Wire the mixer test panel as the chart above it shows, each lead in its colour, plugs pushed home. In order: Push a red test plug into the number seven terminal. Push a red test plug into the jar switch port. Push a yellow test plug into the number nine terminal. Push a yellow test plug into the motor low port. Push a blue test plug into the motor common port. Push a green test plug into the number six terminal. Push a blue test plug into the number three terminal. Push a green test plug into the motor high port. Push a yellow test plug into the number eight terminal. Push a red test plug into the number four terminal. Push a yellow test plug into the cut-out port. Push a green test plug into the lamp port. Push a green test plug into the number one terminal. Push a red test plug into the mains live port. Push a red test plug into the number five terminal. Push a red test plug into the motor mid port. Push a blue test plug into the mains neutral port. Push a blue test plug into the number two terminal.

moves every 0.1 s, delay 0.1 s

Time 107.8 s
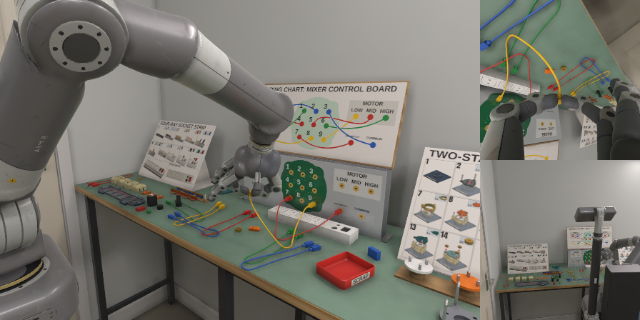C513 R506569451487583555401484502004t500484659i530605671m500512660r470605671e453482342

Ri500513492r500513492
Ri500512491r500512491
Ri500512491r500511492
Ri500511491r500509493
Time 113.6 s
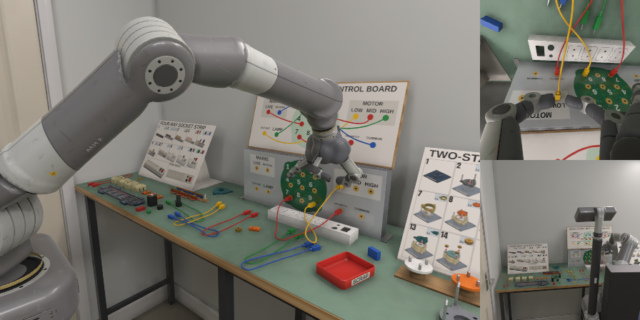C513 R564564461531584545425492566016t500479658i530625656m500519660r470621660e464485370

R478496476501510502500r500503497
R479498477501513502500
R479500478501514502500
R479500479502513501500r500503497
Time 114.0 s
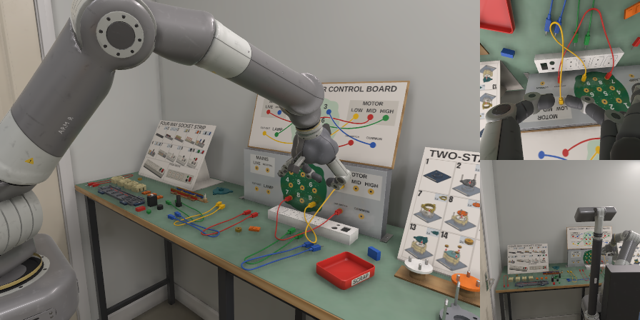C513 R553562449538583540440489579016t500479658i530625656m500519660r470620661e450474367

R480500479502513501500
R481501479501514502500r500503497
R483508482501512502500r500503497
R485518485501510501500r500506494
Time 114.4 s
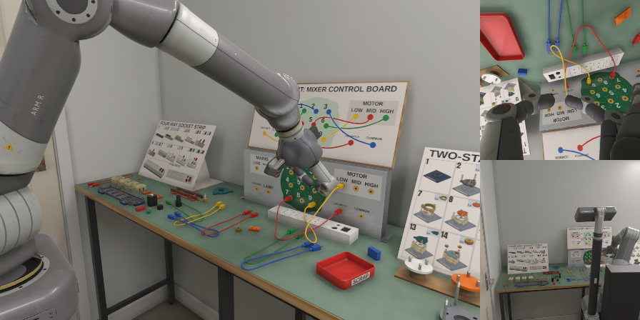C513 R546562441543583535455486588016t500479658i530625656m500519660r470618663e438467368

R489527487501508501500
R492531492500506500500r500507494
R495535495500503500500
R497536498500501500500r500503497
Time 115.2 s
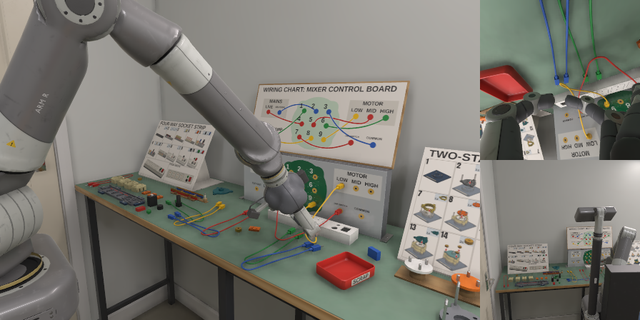C513 R541590435547583531466484593016t500479658i530625656m500519660r470621660e445470373

R499510499r500503497
R500503500
hold
hold
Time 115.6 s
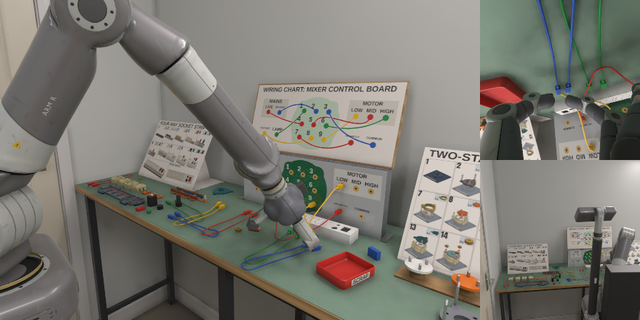C513 R541594435547583531466484593016t500479658i530625656m500519660r470625657e446471374

R498507499500502500500
R497514499500503500500
R499516500500502500500
R502515501
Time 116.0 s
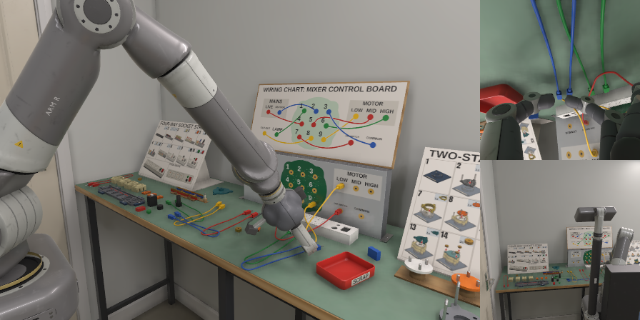C513 R540599435548583530469484594016t500479658i530625656m500519660r470625657e447472378

R508511503499501500500
R513506506
R513502506500500500500
R510501504
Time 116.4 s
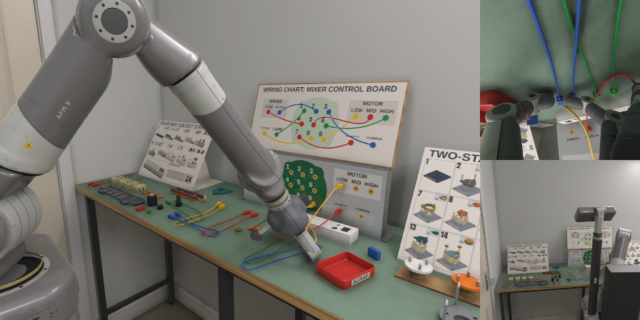C513 R545602437548583529470485594016t500479658i530625656m500518660r470625657e451475381

R505500502
hold
hold
hold
Rt500505500m500495500
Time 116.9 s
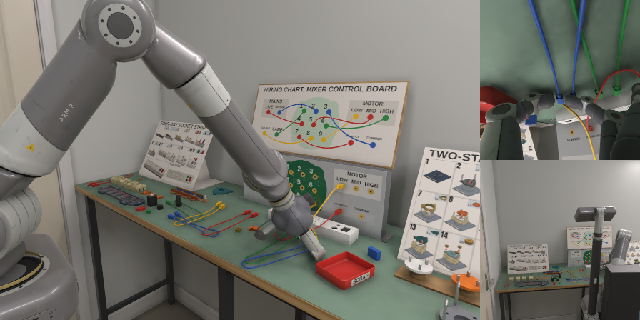C513 R546602438548583529470485594016t500479658i530625656m500518660r470625657e452476381

R500500500
Rt500505500m500495500
Rt500501499i500499501m500498499r500499501
Rt500505497i500495504m500492496r500495504
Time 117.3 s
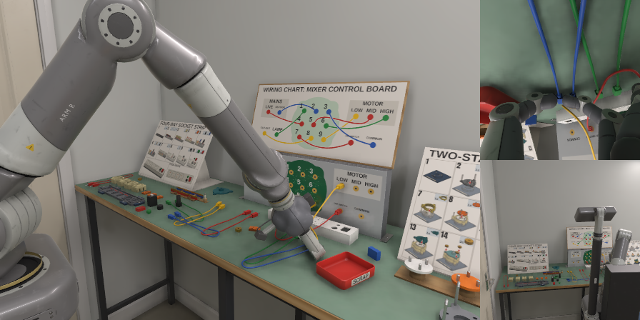C513 R546602438548583529470485594006t500484658i530625657m500513660r470624657e452476381

Rt500500499i500499501m500498499r500499500
Rt500504498i500496504m500493497r500496504
Rt500507496i500494505m500488494r500494505
Ri500492506r500492506
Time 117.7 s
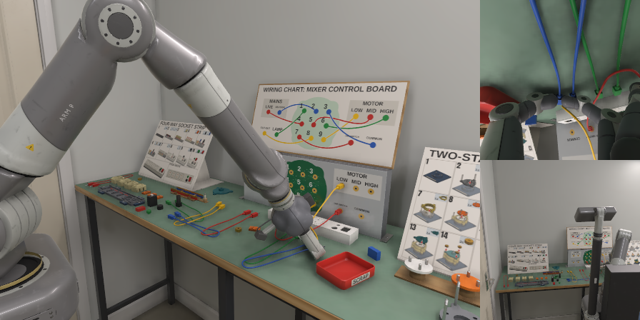C513 R546602438548583529470485594005t500484658i530619662m500512659r470618662e452476381

Ri500492506r500491507
Rt500506497i500492506m500490495r500495504
Ri500492505m500491496r500498501
R498500499t500505498i500492505m500492497r500499500
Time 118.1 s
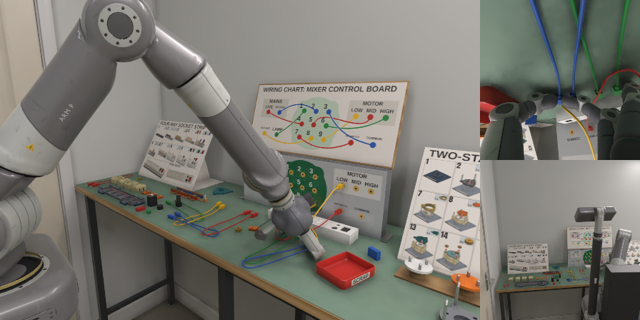C513 R546602438548583529470485594005t500484658i530609669m500512660r470608670e452476381

R496498499t500504498i500492505m500493497r500499500
R492494498i500492505m500494497r500495503
R490489497i500492504m500495498r500494503
R489482497t500503499i500498501m500496499r500497502
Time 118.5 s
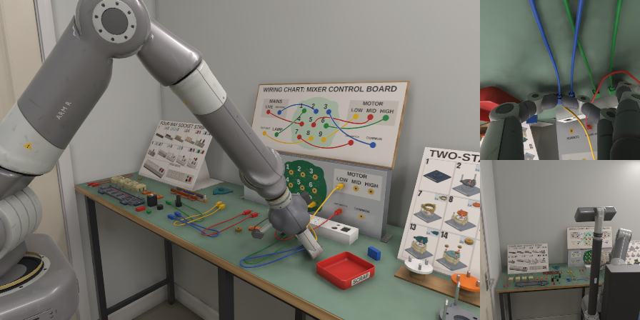C513 R543600436548583529470485594005t500484658i530601673m500512660r470604672e449473380

R489476497t500502499i500504498m500497499r500501499
R492479497i500509495r500506496
R497490499i500510494m500498499r500508494
Ri500510493r500509494
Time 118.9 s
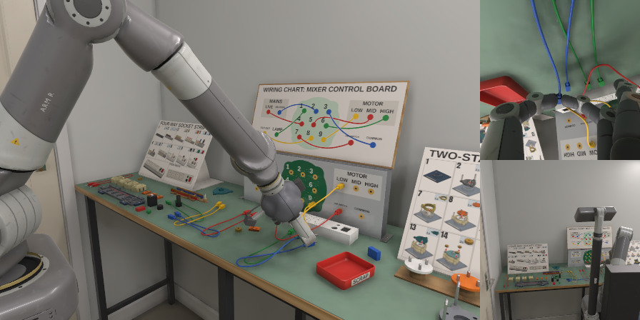C513 R540592435548583529470485594005t500484658i530608670m500512661r470608669e443469377

Ri500509494r500509494
Ri500508495r500507495
Ri500506496r500506496
R499493500t500504498m500494497
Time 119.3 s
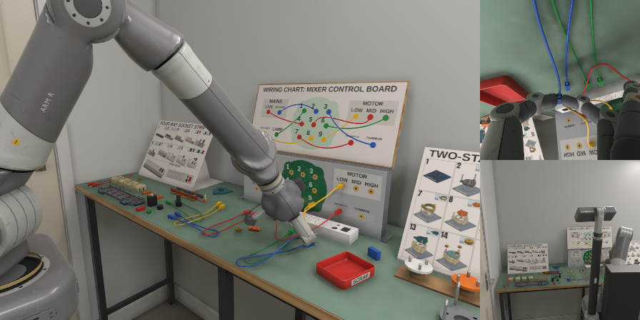C513 R540592436548583529470485594005t500484658i530619662m500512661r470618663e443469377

R498482499t500509495m500487492r500497502
R498476499t500514492i500497502m500479487r500495504
R499479499t500515491i500494505m500477485r500492506
R500487500i500492506r500492505
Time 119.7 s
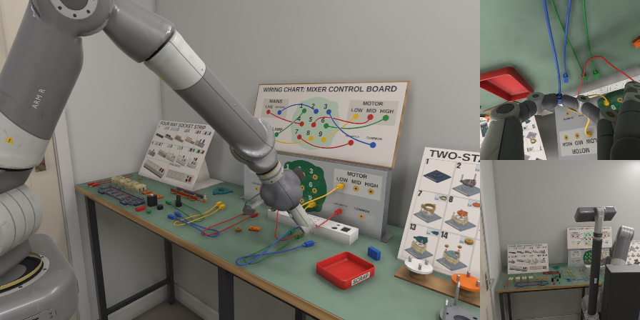C513 R539583435548583529470485594004t500484659i530615665m500512661r470613666e438467374

R500494500i500492506r500492505
Rt500516490m500477485r500492505
Rr500492505
Rr500492505
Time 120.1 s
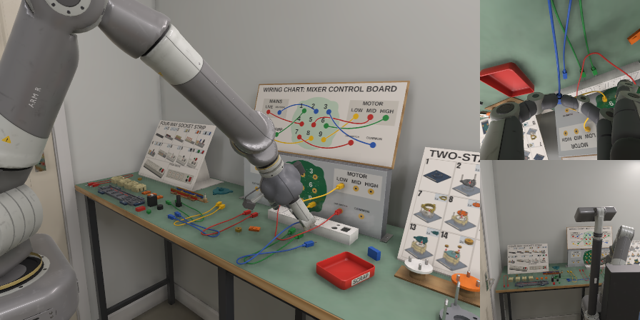C513 R539582435548583529470485594004t500485659i530609670m500512661r470604672e438466374

Ri500505496r500513491
Ri500505496r500513492
Ri500505496r500513492
Rr500511491
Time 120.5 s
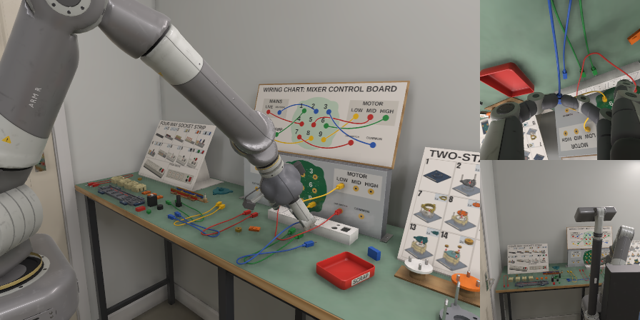C513 R539582435548583529470485594004t500485659i530609670m500512661r470615665e438466374

Rr500506495
Rr500505496
Rr500505496
hold
hold
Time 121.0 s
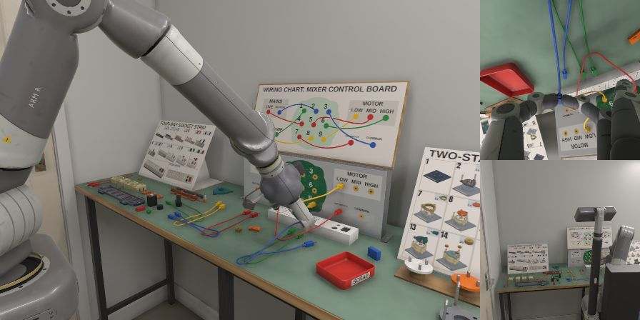C513 R539582435548583529470485594004t500485659i530609670m500512661r470621660e438466374

hold
R498499496498493499500
R497497491495486499500
R497495488495485498500
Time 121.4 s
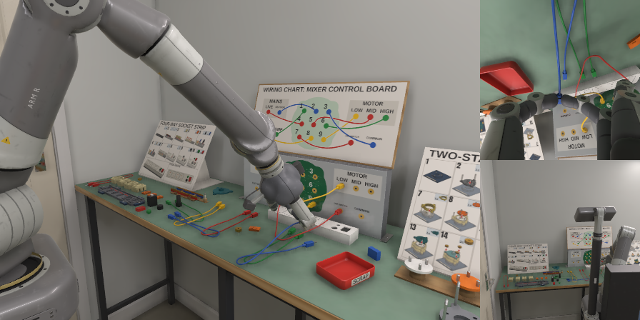C513 R538581433545584531460489591004t500485659i530609670m500512661r470622659e438467369

R497495490495484498500
R498494491495484498500
R501492490496484497500
R503488490496484497500
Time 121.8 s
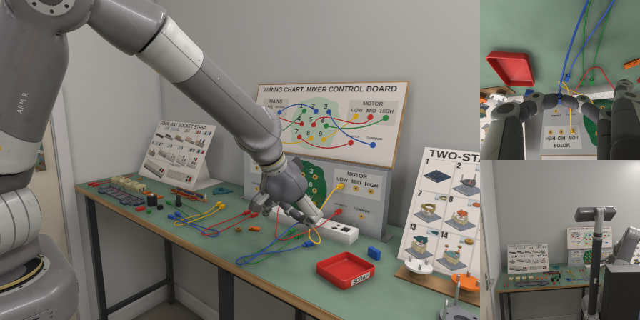C513 R537578429541584535438497579004t500485659i530609670m500512661r470622659e439468359

R507482492496485497500
R518474497498490498500
R527469502499495499500
R534474509
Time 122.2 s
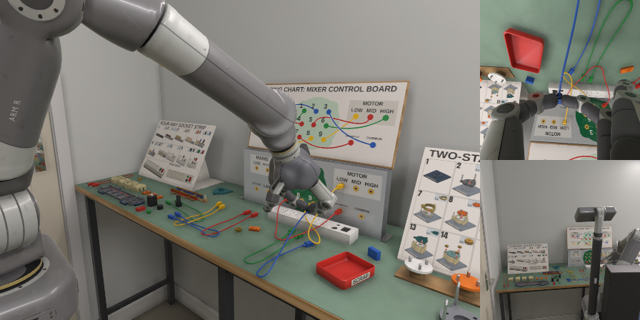C513 R545567427538584538426503568004t500485659i530609670m500512661r470622659e441470353

R538484516
R540497521500500500500
R538509523
R531523521500498499500
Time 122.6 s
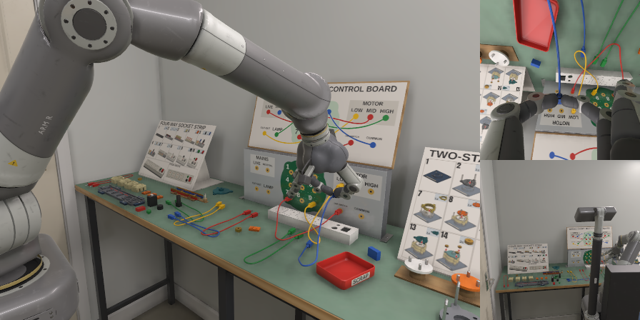C513 R562565436537585538426502567004t500485659i530609670m500512661r470622659e456479359

R524533519500496499500
R520538517501496499500
R519539518501497499500
R518535520500498499500
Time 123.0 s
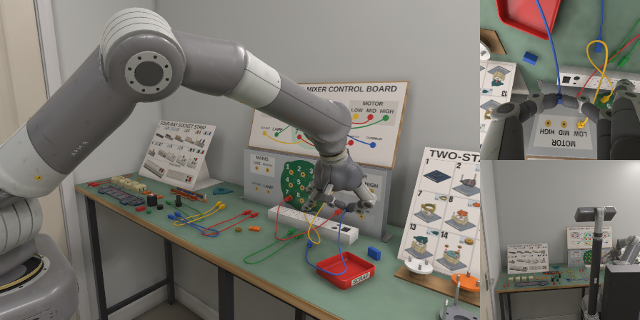C513 R572583445534585540422502562004t500485659i530609670m500512661r470622659e470493363

R518529520
R516518518
R513509515
R507502509
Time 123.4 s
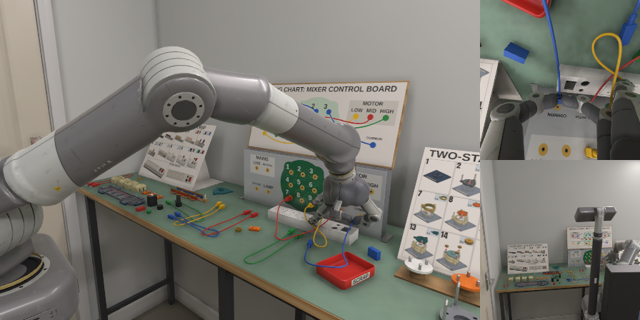C513 R578590452534585540421502562004t500485659i530609670m500512661r470622659e477502371

Rr500504496
R501500500i500505496
Rr500504496
Rr500505496
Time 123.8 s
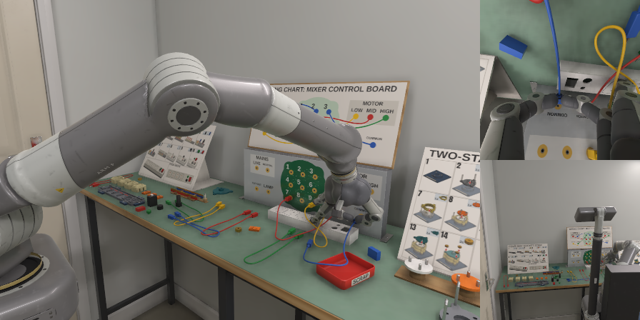C513 R579590453534585541421502562004t500485659i530610669m500512661r470623658e477503371

R501500501i500505496
R502500502500501499500r500503497
R502500503r500501500
R503500503
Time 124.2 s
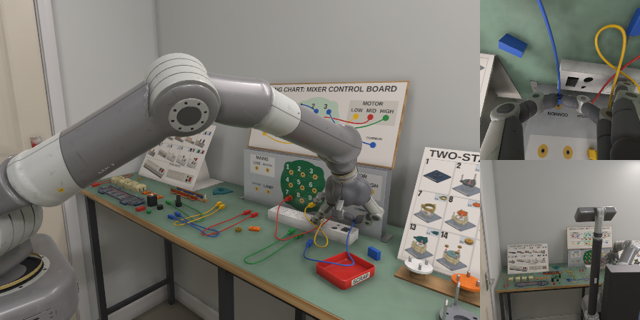C513 R580590454535584541422503562004t500485659i530610669m500512661r470628654e478503372

R504501503
R504500504
R504500505
R505500506
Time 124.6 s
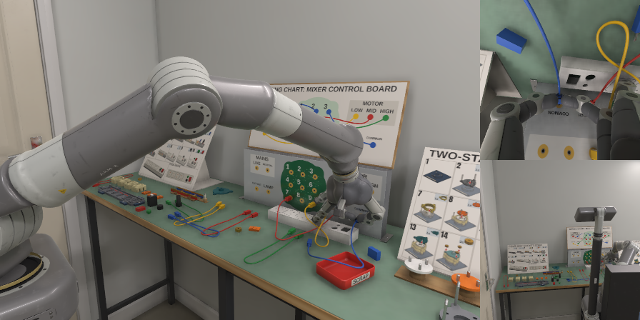C513 R581590455535584541421503562004t500485659i530611668m500512661r470625656e478505373

hold
hold
hold
Ri500509493r500502498
hold
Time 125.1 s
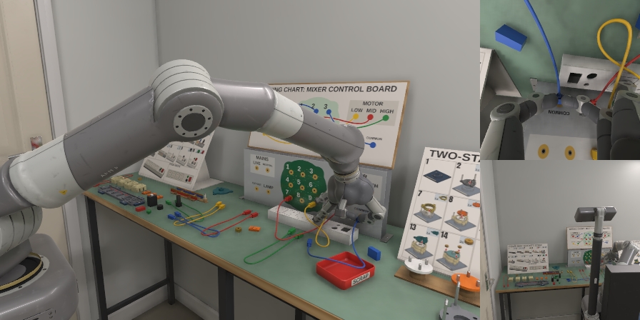C513 R582590455535584541421503562004t500485659i530612668m500512660r470625656e479505373

Ri500510492
Ri500508493
Ri500504496
Ri500502498
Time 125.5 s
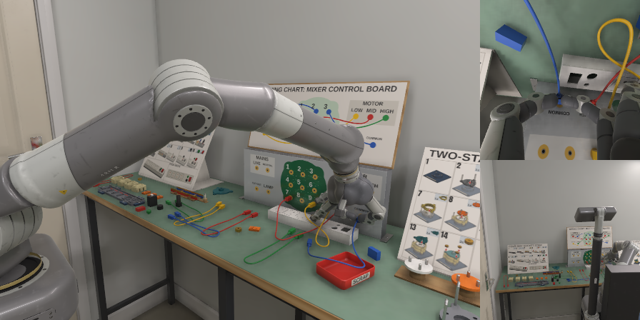C513 R582590455536584541421503562004t500485659i530617663m500512660r470625656e479505373

hold
hold
hold
R504500506
R506501508
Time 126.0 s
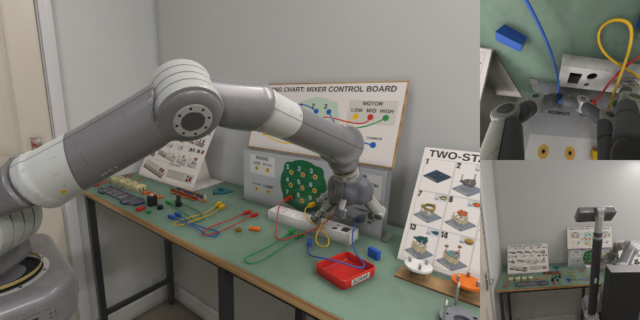C513 R582590455536584541422503562004t500484659i530615665m500512660r470625656e479505374

R507501511
R509501513
hold
R507502511r500502498
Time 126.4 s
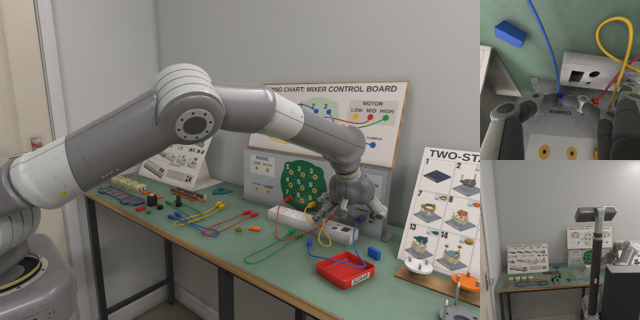C513 R583590456536584541421503562004t500485658i530615665m500513660r470626656e480507375

Rr500504496
hold
Rr500504496
Rr500504495
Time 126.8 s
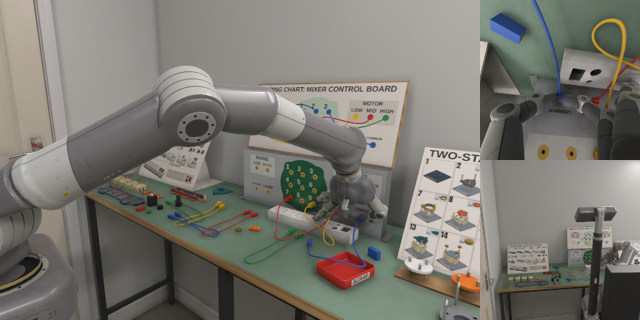C513 R584590457536583542421503561004t500485658i530615665m500513660r470629653e480508375

R504502508
R505502508
R506502509
Rr500503497
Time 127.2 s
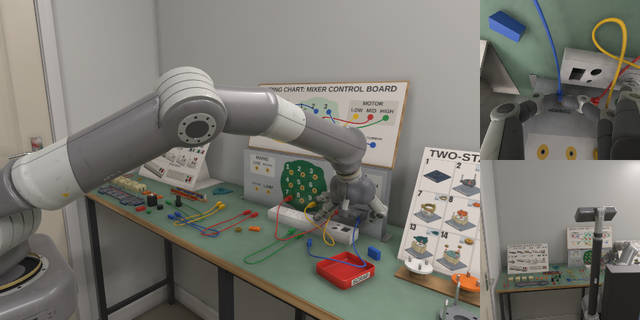C513 R584590457536583543420503560004t500485658i530615665m500513660r470629653e480508375

R505502508r500504495
hold
hold
R502502504t500504497i500509492m500488493r500496504
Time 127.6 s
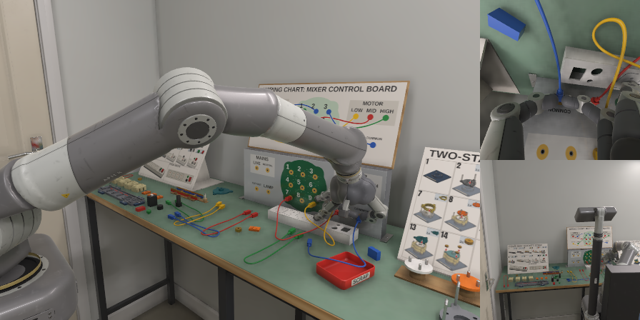C513 R584590458536582544420503560004t500485658i530615665m500513660r470629652e480508374

R500502502t500495500i500510491m500505500r500495505
R500502502t500494499m500506499
R500502502t500494499i500508492m500508499r500497502
R498503501500502503500t500497500i500505496m500506500r500497502
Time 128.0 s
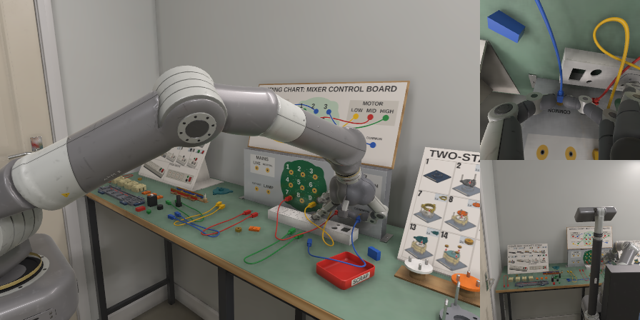C513 R583590457536583544420503560015t500480658i530620661m500518659r470623659e480507374

R495504499502500503500t500500501i500505496m500501500r500499500
R494505497502499503500t500501501i500505496m500498501
R494504497502499503500t500501500i500502498r500502497
R496502498502499502500r500503496
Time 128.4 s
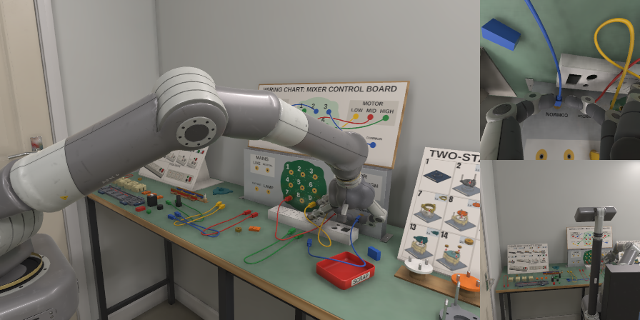C513 R581592456532582548419498558014t500480658i530625657m500518660r470617664e481508369

Rr500503497
hold
Rr500505496
Rt500504500m500496500r500509492
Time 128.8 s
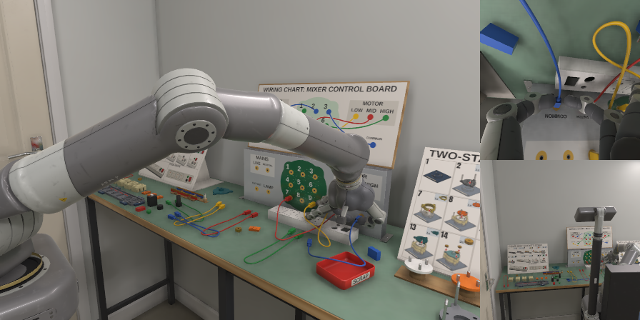C513 R581592456532581549419497558013t500480658i530625657m500517660r470617664e481509368

R500499500499500501500t500505500m500495500
R499499500m500495500
Rt500504500m500495500
Rt500499500m500498500
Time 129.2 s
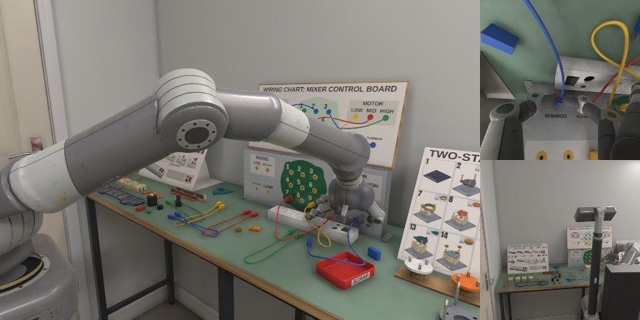C513 R581592456531582548419497558005t500484659i530625657m500513661r470620661e481509369

Rt500503498i500498502m500494497r500504497
Rt500506496i500493506m500489494r500500499
Rt500509495m500486492r500495504
Ri500493506r500492506
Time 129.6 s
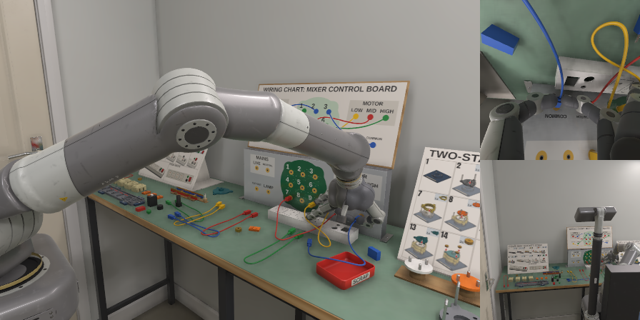C513 R581592456531582548419497558005t500484659i530620661m500512661r470619661e481509369

Ri500492506r500492506
Ri500492506r500492506
Ri500503497r500507494
Ri500506495r500508494
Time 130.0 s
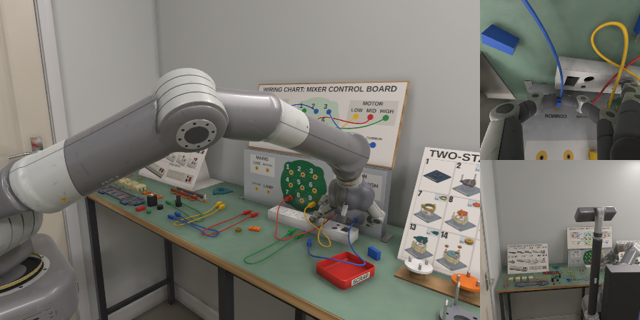C513 R581592456531582548419497558005t500484659i530614666m500512661r470612667e481509369

Ri500507494
Ri500508494r500507494
Ri500507494r500506495
Rr500506495
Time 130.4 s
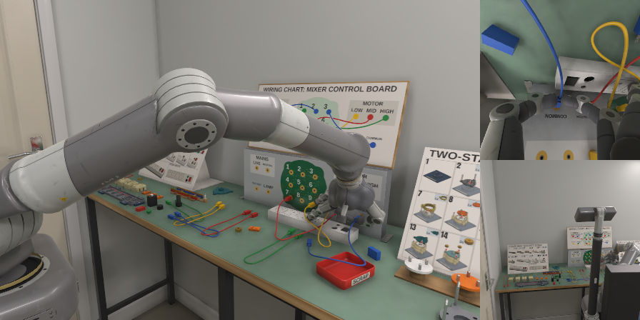C513 R581592456531582548419497558005t500484659i530624658m500512661r470623658e481509369

hold
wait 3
R501500502
R502500503
R505501506
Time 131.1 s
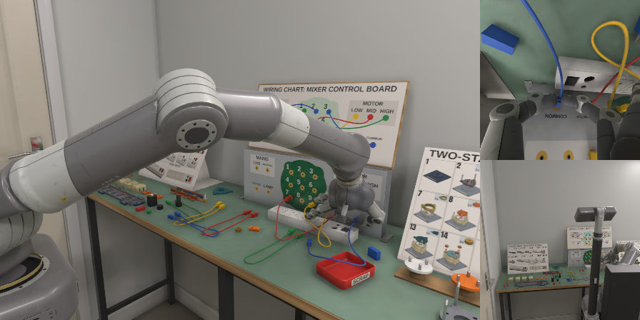C513 R581592456531582548419497558005t500484658i530626656m500512661r470626656e481509369

R507501508500500500500
R507501510
R506501510m500490495r500503497
Rt500507496
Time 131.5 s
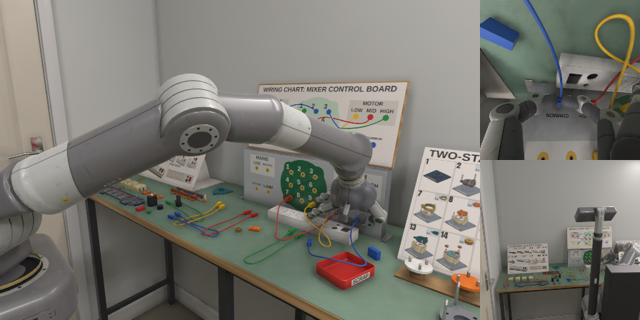C513 R583592458531582548419497558005t500484658i530626656m500512660r470627655e482511371

R504502507
hold
hold
R504502507
R505502508
